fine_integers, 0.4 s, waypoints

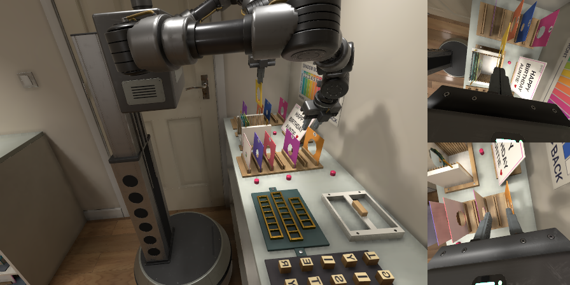R 605 -95 165, -2 47 -88, 100 3 -1, 32. L 480 190 287, 0 22 -98, 100 0 0, 0. Base. Camera 235 -813 515, 0 88 -47, 100 -5 -8
60472,-9493,16470,-19146,-19647,-4778,3200,48026,19016,28671,-21070,-21048,-2401,4,0,0,0

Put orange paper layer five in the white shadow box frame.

63084,-11951,16379,-19053,-19722,-4754,3200,42072,12557,26988,-21238,-21208,-2082,0,2,-2,0
